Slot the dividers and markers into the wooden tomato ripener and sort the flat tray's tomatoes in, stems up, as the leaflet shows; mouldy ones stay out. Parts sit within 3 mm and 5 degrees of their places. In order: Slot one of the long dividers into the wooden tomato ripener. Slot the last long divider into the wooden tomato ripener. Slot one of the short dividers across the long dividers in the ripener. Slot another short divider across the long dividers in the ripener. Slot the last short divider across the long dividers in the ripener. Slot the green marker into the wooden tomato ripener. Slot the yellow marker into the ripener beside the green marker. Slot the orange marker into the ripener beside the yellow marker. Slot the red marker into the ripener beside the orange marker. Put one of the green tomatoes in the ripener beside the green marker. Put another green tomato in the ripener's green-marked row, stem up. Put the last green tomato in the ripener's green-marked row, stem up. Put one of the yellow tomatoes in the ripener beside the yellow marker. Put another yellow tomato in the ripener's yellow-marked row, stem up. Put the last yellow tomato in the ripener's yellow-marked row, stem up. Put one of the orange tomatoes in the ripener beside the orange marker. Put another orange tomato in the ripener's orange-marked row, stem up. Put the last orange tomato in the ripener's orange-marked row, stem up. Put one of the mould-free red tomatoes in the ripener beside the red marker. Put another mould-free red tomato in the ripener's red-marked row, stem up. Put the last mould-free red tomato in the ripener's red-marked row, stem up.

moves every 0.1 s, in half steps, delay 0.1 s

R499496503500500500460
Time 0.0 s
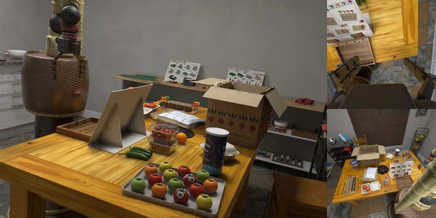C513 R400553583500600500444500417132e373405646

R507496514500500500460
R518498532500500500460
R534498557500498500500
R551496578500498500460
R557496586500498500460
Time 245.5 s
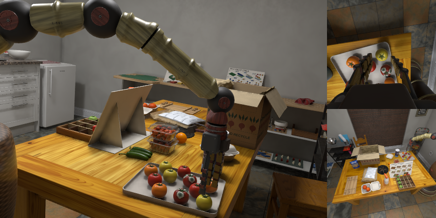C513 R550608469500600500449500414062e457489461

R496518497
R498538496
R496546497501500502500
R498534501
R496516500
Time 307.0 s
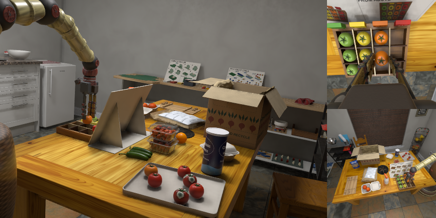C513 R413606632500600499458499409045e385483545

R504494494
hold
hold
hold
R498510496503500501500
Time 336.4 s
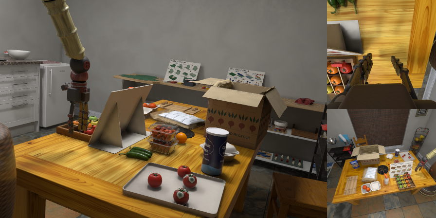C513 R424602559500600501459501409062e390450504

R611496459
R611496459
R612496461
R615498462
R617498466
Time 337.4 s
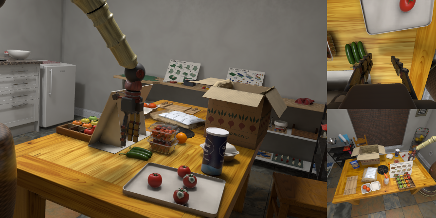C513 R484602540499600500459500409062e421461496

R613496467
R613496467
R611498468
R611498468
R611496468
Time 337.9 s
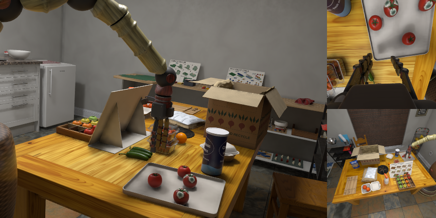C513 R514602531499600500459500409062e437473492

R607498468
R593506472499502498500
R575516477
R547522486
R520520495
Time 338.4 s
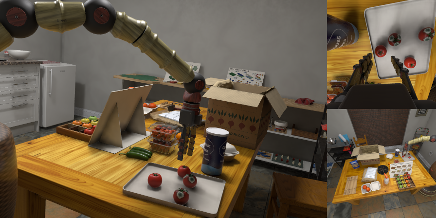C513 R537606524499600500458499409062e450489489

R502510499
R497500499501500497500
hold
hold
hold
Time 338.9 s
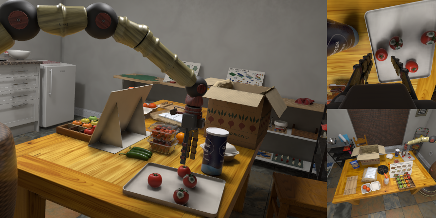C513 R538608524500600500458500409062e450490489

hold
R495496503
R493496503
hold
hold
hold
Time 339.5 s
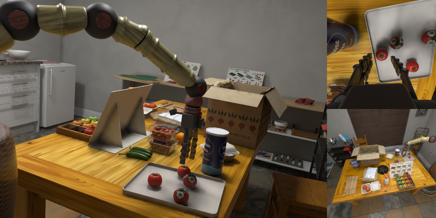C513 R537608524500600500458500409062e450490489

R496518497
R496538495
R495546498
R498534501
R497516499
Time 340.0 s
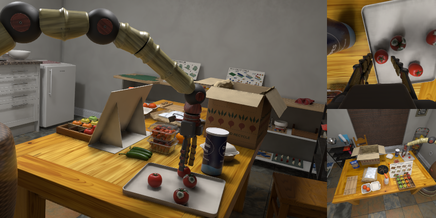C513 R537617524499600500458500409062e452495490

hold
hold
R496496500499500498481
hold
hold
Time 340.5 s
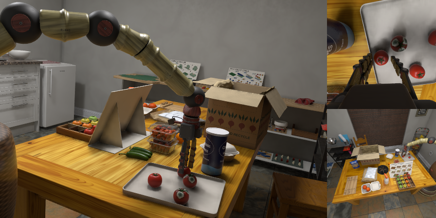C513 R537617524500600499458500409061e452495490

hold
hold
hold
hold
hold
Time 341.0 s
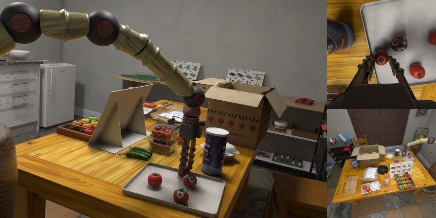C513 R537617524500600499458500409045e452495490

R497476499
R497454499
R496424502502500499500
R486408503
R464408509
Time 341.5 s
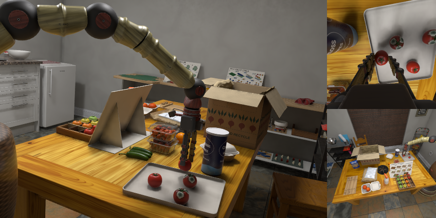C513 R536604524501600500458500409045e448486489

R436422515
R411448523
R396468528
R390482529
R390484529
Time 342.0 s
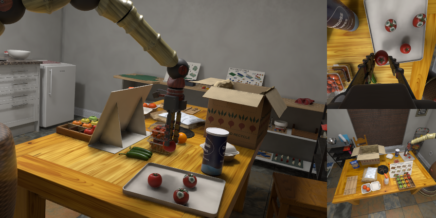C513 R514592530501600500458501409045e433467490

R390484529
R390484529
R390484529
R389486527
R389486527
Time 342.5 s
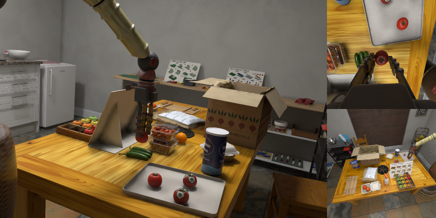C513 R485589538501600500458501409045e416454492

R390484529
R391484531
R392486530
R392486530
R392488530
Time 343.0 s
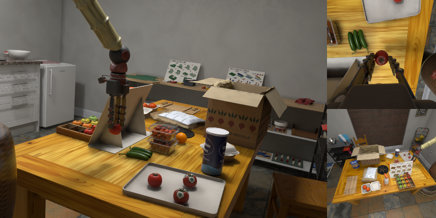C513 R456586547501600500458501409045e399446493

R393488532
R396490537
R402494545
R409500555
R424504572
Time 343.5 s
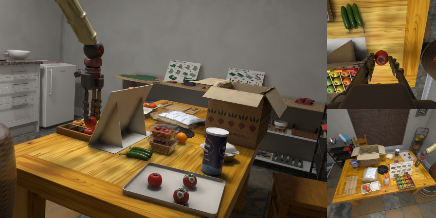C513 R430585558501600500458500409045e387443496

R438510588
R451512597
R456514601
R460514601
R463514602503498501500
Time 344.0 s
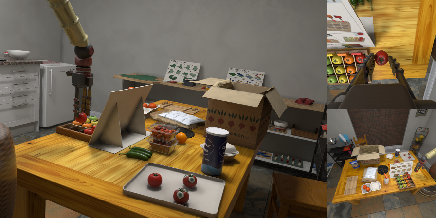C513 R416589584500600499458499409045e383450512

R467514605
R469516606
R469522602
R472528594
R480542568
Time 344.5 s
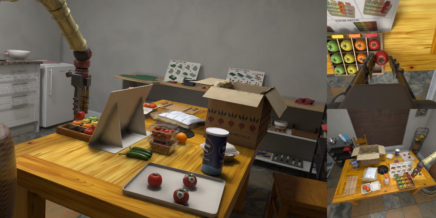C513 R407595611500600499459499409045e381463530

R489550541
R495544518
R499530507
R500514500
hold
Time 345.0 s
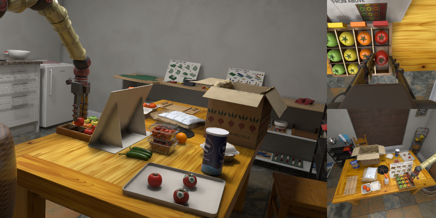C513 R406606617500600500459500409045e382472537

hold
hold
hold
R503496496
R505496496
hold
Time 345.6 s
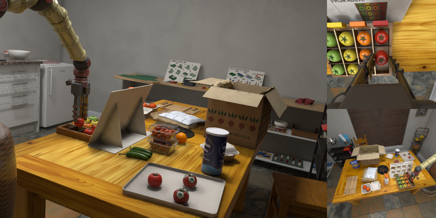C513 R406606617500600500459500409045e382472536

R502496495
hold
hold
R497510499
R496524500500502500500
R496534497
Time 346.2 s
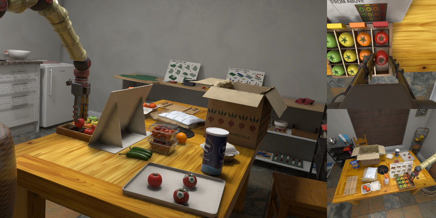C513 R406608617500600500459500409045e382474538

R499532498
R501526497
R501514497500500500509
R501504497
hold
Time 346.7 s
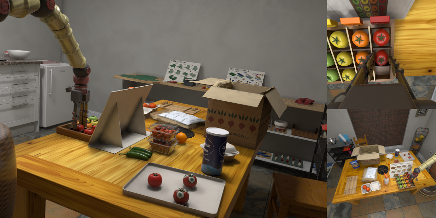C513 R406615617500600500458500409045e383478540

hold
hold
hold
hold
hold
R500478496
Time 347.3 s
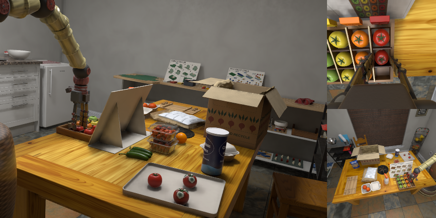C513 R406615617500600500458500409054e383478540

R501458488
R505438469
R509434445500500500508
R514452418
R516476396
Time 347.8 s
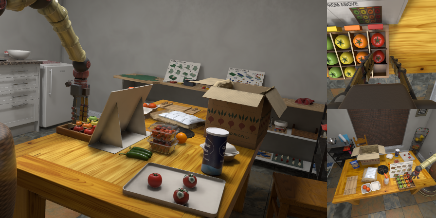C513 R407603609500600501458501409054e382465530

R518494387
R520496390
R522498389
R524496388
R526496389
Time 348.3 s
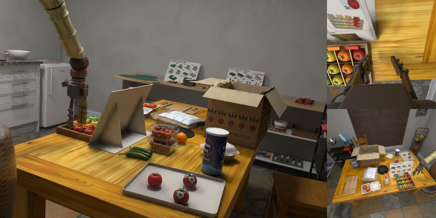C513 R412602581500600501458501409062e384454514

R532496391
R540496394
R548498401498500501500
R563498418
R576498437
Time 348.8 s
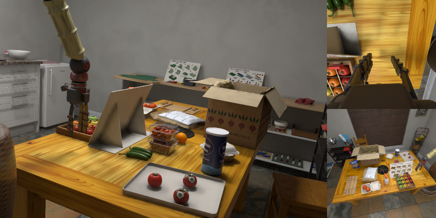C513 R422602553499600501458500409062e390448500

R589496446
R595496445
R597496444
R596498442
R598498441
